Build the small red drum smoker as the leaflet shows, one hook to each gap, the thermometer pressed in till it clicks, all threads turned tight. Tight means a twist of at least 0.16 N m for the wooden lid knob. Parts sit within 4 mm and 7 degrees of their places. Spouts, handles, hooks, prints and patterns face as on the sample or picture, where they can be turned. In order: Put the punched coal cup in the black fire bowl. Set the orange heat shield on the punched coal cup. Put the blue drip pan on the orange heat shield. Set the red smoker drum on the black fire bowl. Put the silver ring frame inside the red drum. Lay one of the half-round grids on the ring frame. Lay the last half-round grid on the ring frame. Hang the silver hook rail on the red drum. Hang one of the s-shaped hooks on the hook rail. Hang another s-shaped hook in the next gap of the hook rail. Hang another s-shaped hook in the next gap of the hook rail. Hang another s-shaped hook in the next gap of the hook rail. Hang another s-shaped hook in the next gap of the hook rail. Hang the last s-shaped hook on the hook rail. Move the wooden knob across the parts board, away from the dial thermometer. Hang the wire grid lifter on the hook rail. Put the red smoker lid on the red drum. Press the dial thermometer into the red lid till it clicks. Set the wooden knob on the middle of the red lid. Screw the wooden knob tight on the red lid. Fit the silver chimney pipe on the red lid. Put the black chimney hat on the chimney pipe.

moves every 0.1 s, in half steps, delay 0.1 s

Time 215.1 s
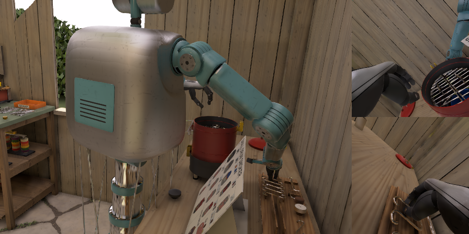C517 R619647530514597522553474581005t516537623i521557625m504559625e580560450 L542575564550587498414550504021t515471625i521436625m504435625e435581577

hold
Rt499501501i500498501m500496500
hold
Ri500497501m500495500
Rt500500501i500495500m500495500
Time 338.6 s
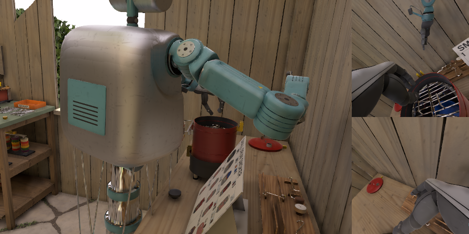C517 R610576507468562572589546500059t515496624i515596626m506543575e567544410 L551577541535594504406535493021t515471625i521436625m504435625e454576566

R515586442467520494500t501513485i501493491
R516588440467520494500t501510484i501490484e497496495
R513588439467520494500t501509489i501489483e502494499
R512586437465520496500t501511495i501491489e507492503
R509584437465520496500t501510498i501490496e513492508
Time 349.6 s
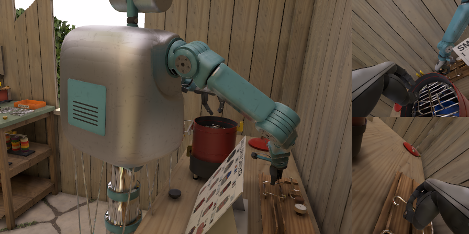C517 R615645511500600500556500583000t518538606i520553608m506544565e578557435 L551577541535594504406535493021t515471625i521436625m504435625e454576566

R503520500
R503514500
R501510502
R500510500
hold
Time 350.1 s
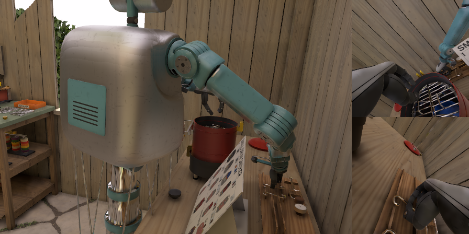C517 R616649511500600500556500583000t518538606i520553608m506544565e577559437 L551577541535594504406535493021t515471625i521436625m504435625e454576566

hold
hold
Rt500502499i500498499
R500498500t499500500i500499500
Rt500499500i500501500
Rt500498500i500502500
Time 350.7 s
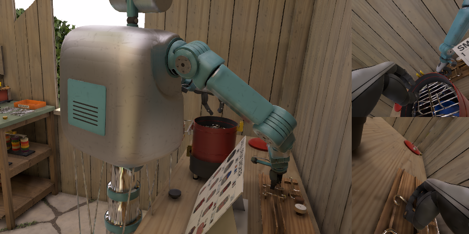C517 R615649511500600500556500583000t518538606i519553608m506544565e577560438 L551577541535594504406535493021t515471625i521436625m504435625e454576566

Rt500497500i500503500
Rt500494500i499507500m500500502
Rt500496500m500500505
R500498500t500499500i499503500m500500506
R500486500t500496500i499506500m500500506
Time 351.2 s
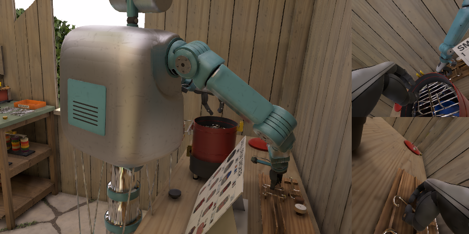C517 R615649511500600500556500583003t518533606i519559608m506544567e577560438 L551577541535594504406535493021t515471625i521436625m504435625e454576566

R500472500t499491500i498510500m500500502
R496462498506500498500m500500502
R495456496509500496500i499506500m500500502
R492458496510498493500
R493466497508498494500
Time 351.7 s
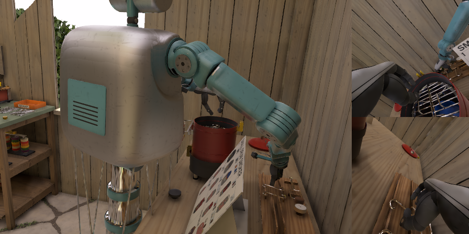C517 R615642511501600503556497583017t517525606i517569608m506543573e577555433 L551577541535594503406535493021t515471625i521436625m504435625e454576566

R496480498505500497500
hold
hold
hold
Rt500499501i500501502m500500501
Rt501494509i499508511m499501512
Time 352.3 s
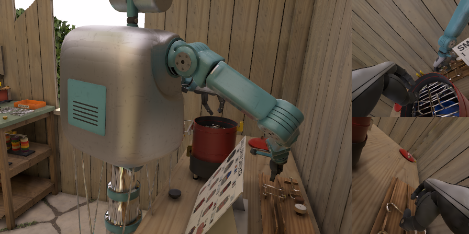C517 R614637510505600507555492583017t517524606i517570608m506543574e577553429 L551577541535594504406535493021t515471625i521436625m504435625e454576566

Rt501482517i501522517m498510532
Rt500471516i502527514m498539547
Rt500470508i504523506m499560538
Rt499480501i504512501m500546520
Rt498491499i503508499m501528503
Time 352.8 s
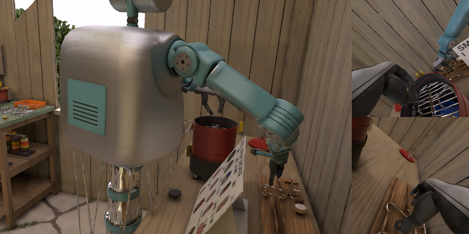C517 R614637510504600507555492583074t517497624i518598625m504575622e577553429 L551577541535594504406535493021t515471625i521436625m504435625e454576566

Rt498497499m500512500
hold
hold
Rt500508501i500496501m500495500
Rt500513501i500491501m500489499
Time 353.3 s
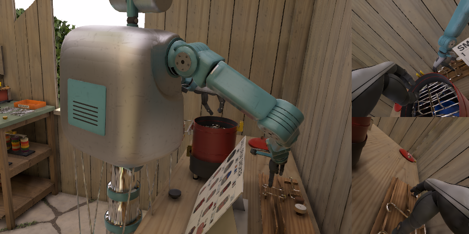C517 R614637510504600507555492583096t515489623i521606624m504606626e577553429 L551577541535594504406535493021t515471625i521436625m504435625e454576566

Rt500517501i500488501m500489500
Rt499514500i500488500m500488500
Rt499513500i500489500m500488500
Rt500514500i500488500m500488500
Rt500515500i500488500m500488500
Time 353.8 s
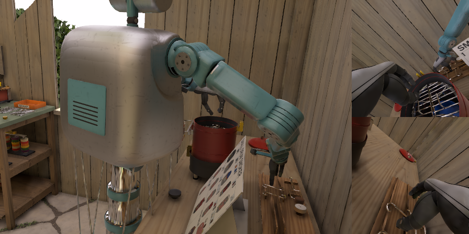C517 R614637510504600507555492583070t515506624i521592625m504592625e577553429 L551577541535594504406535493021t515471625i521436625m504435625e454576566

Rt500512500i500488500m500488500
Rt500509500i500488500m500488500
Rt500508500i500488500m500488500
Rt500508500i500488500m500488500
Rt500504500i500493500m500494500
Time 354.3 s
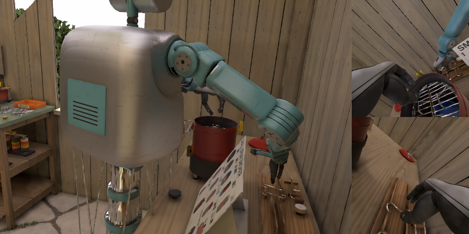C517 R614637510504600507555492583032t515525624i521572626m504571625e577553429 L551577541535594504406535493021t515471625i521436625m504435625e454576566

Rt501512496i500491497m500495498
Rt500501500i500497500m500497500
Rt500502500i500497500m500496500
Rt500498502
Rt501503499i500497499m500498499
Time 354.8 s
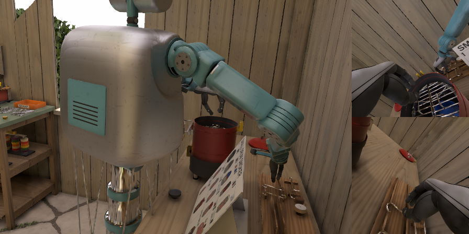C517 R614637510504600507555492583015t515532624i521562625m504562625e577553429 L551577541535594504406535493021t515471625i521436625m504435625e454576566

Rt502521492i499486495m500493497
Rt500500501i500501500m499500500
Rt501509498i500495499m500497500
Rm500499500
Rt499494502i501504502m500502501
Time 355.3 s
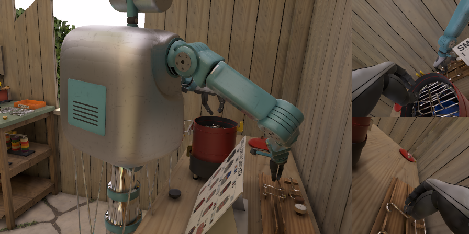C517 R614637510504600507555492583003t516539623i521557624m504559624e577553429 L551577541535594504406535493021t515471625i521436625m504435625e454576566

hold
hold
Ri500502500
hold
hold
hold
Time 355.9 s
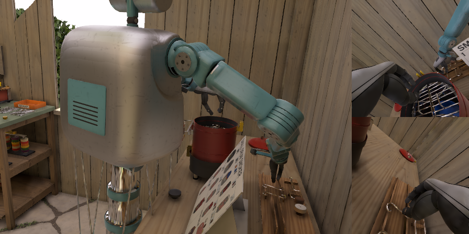C517 R614637510504600507555492583012t515534625i521561625m504560625e577553429 L551577541535594504406535493021t515471625i521436625m504435625e454576566

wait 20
R500516500
R502532499502502499500
R501536502
R501530502500502500500
R501524502
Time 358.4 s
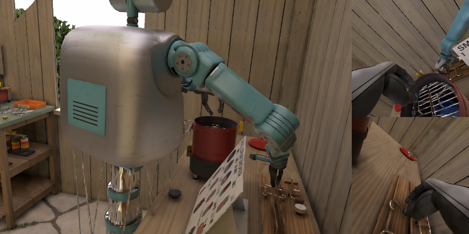C517 R614643510505600508556491582012t515534625i521561625m504560625e575557431 L551577541535594504406535493021t515471625i521436625m504435625e454576566

R501520502t501504500i500498500m500497500
R500514500t501504499i500499500m500499500
Rt501506498i500498499
R500502500t500501500i500497500m500498500
Rt500503500i500498500m500499500
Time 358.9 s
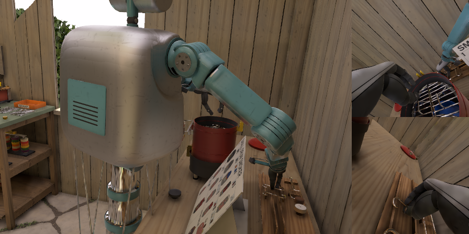C517 R615646511505600507556491582006t516538624i521559625m504559625e574560433 L551577541535594504406535493021t515471625i521436625m504435625e454576566

Rt500499501i500500501m500498500
Rt500503500i500496500m500495500
Rt500504500
Ri500494500m500495500
Rt500502499i500499499m500499499
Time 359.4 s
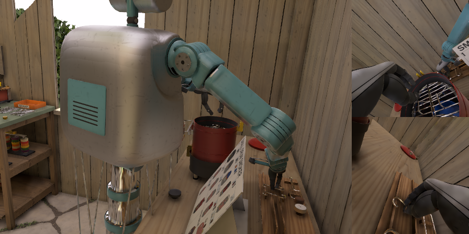C517 R615646511505600507556491582001t515539625i521556626m504555626e574560433 L551577541535594504406535493021t515471625i521436625m504435625e454576566

Rt500504498i499498499
hold
hold
hold
R500482500
R498462501501502502500
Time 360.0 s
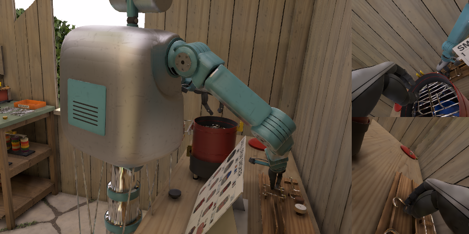C517 R615646511505600507556491582001t515539624i521556626m504555625e574560433 L551577541535594504406535493021t515471625i521436625m504435625e454576566

R494444509502506503500
R485434520504512509500e511472487
R477424534507520513500e510474490
R471416543509526516500
R469414547508530519500
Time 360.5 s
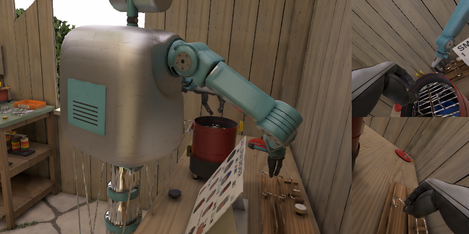C517 R612632515500599510564492577001t515539624i521556626m504555625e576554429 L551577541535594504406535493021t515471625i521436625m504435625e454576566

R472414547508530519500
R475412547510528517500
R478412548510528517500
R478412548510528520500
R479410547508530519500
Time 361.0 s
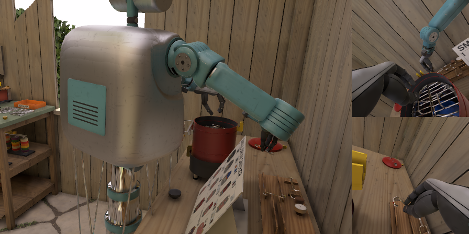C517 R604609527488597520583498556001t515539624i521556626m504555625e578553432 L551577541535594504406535493021t515471625i521436625m504435625e454576566

R483410544508530519500
R486410542508528519500
R490414537507526517500
R494422533508524514500e515498551
R496440525507520513500
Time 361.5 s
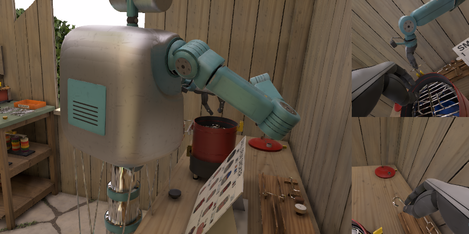C517 R599585539479592532594510533001t515539624i521556626m504555625e581556444 L551577541535594504406535493021t515471625i521436625m504435625e454576566

R497460517504514509500
R500480507
hold
R500500500
hold
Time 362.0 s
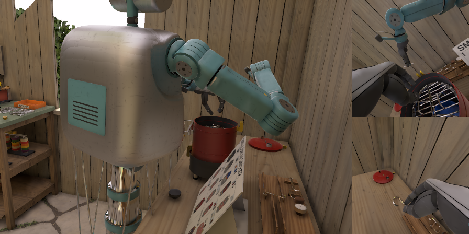C517 R599575543477590538596515523001t515539624i521556626m504555625e583556451 L551577541535594504406535493021t515471625i521436625m504435625e454576566

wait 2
B500501499
B501505495
B502512486
B504520475
B506529464
B507537455
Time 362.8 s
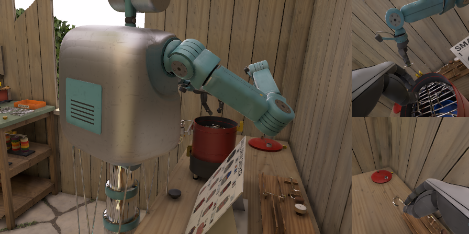C517 R598575541478590539597515519001t515539624i521556626m504555625e578556450 L550577541535594502406535497021t515471625i521436625m504435625e454576570

B509544447
B511549440
B512554434
B513558429
B514561425
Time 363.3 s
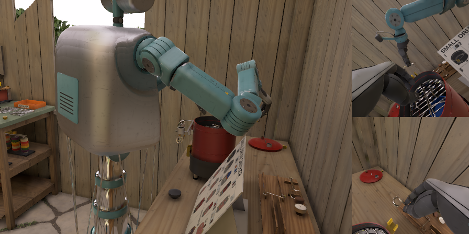C517 R589575531487590543599515499001t515539624i521556626m504555625e551556446 L543577541534594495408535517021t515471625i521436625m504435625e455576589

B515562423
B516563422
Rt499503499i500497499 B515563422
B514561424
B514558428
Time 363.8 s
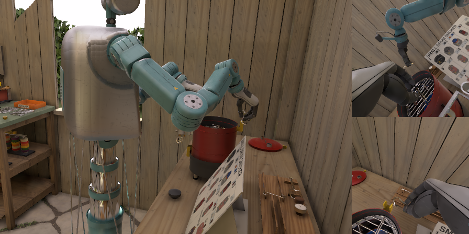C517 R575575521500590544594515470001t515539624i521556626m504555625e513556450 L533577544531594485417535543021t515471625i521436625m504435625e464576615

B513555433
B511550438
B509544445
B508538454
B506531463
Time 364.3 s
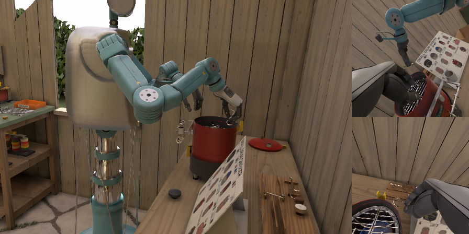C517 R561575516511590543584515447001t515539624i521556626m504555625e484556463 L526577548527594477430535563021t515471625i521436625m504435625e477576635

B504522472
B503514482
hold
hold
hold
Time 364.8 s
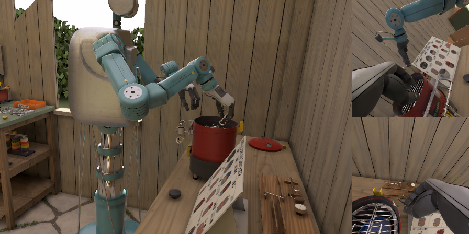C517 R556575515515590542578515440001t515539624i521556625m504555625e474556469 L524577550524594475436535569021t515471625i521436625m504435625e484576641

hold
hold
hold
hold
hold
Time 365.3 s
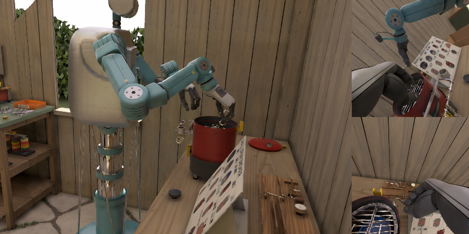C517 R556575514515590542578515440001t515539624i521556626m504555625e474556469 L524577550524594475436535569021t515471625i521436625m504435625e483576641

R490506493508498502500
R481514487516496503500
R469522478524496505500
R459526472530496506500
R449532471536498504500
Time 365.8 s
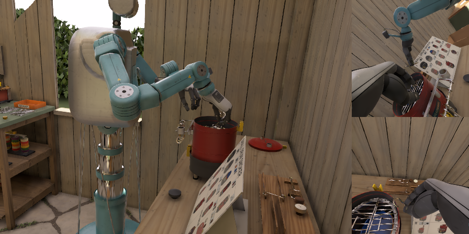C517 R552578512512585551579523443001t515539624i521556625m504555625e468555465 L524577550524594475436535569021t515471625i521436625m504435625e483576641

R443538473538498502500
R437542475536500502500t501503499e403508487
R433548476536504500500e397534509
R427556480536508496500
R423562484534510492500
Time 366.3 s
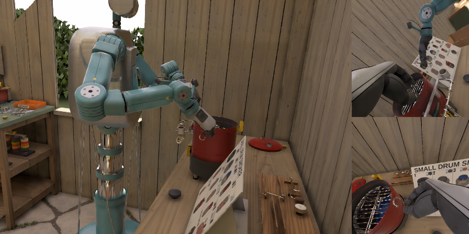C517 R536588506511561578579542455001t515539624i521556625m504555625e443555460 L525577550524594475436535569021t515471625i521436625m504435625e483576641

R418568492531510490500
R418572500529512486500
R421576508527516481500
R427580514525516479500
R435578521519514477500
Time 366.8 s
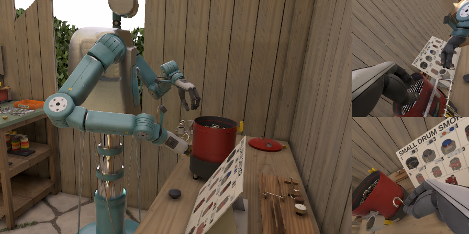C517 R515606506528535589580543458001t515539624i521556625m504555625e413568476 L524577550524594475436535569021t515471625i521436625m504435625e483576641

R445572525515514479500
R459558524511510483500
R473538517507506486500
R488520507
hold
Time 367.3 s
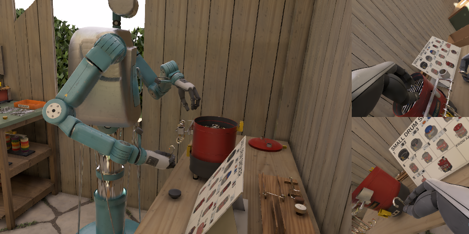C517 R505619511541520589582536455001t515539624i521556625m504555625e401578501 L524577550524594475436535569021t515471625i521436625m504435625e483576641

hold
R500500500500500500500
hold
hold
hold
R501494520504498502500
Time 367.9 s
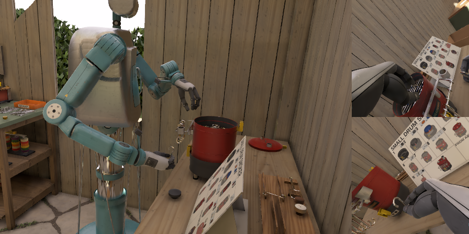C517 R504620511541519589582535455001t515539624i521556625m504555625e401578502 L524577550524594475436535569021t515471625i521436625m504435625e483576641

R504490544510496503500
R508484569514496505500
R512480585516496505500
R513480589518496505500
R516482581516496503500
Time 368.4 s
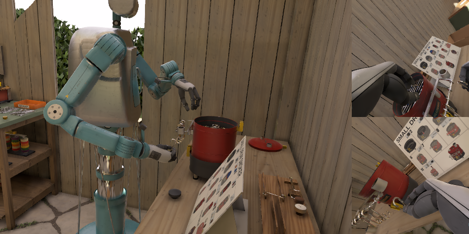C517 R506616526538511592582542461001t515539624i521556625m504555625e400579503 L524577550524594475436535569021t515471625i521436625m504435625e483576641

R519488561512496501500
R520492541508498498500
R527496523508500494500
R531494512508500492500e528516501
R530488506508502492500e523510487
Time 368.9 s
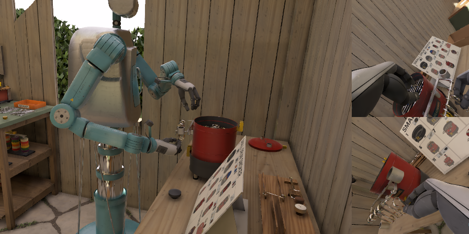C517 R512613539536501593583545467001t515539624i521556625m504555625e404582507 L524577550524594475436535569021t515471625i521436625m504435625e483576641

R522482503508504492500e512504493
R512478503510510495500e498500502
R504478504512516499500e486494503
R500480504512520499500e480490505
R498480502510518497500e481492509
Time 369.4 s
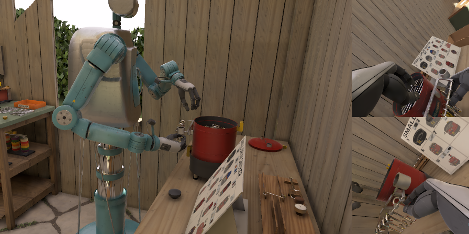C517 R516609540542492590583544465001t515539624i521556625m504555625e406583506 L524577550524594475436535569021t515471625i521436625m504435625e483576641

R496480500504512492500e485496515
R494482500497506490500e487498517
R492484502493502488500e489496515
R488488501491498489500e492496508
R488496501488490493500
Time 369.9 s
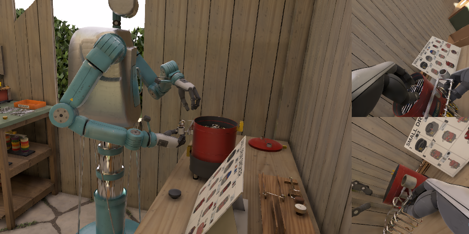C517 R515603540549487586583537458001t515539624i521556625m504555625e402582509 L524577550524594475436535569021t515471625i521436625m504435625e483576641

R488502501486480497500
R492506500486478501500e512494457
R494512500486480503500
R498514500486482503500
R500512498486486501500
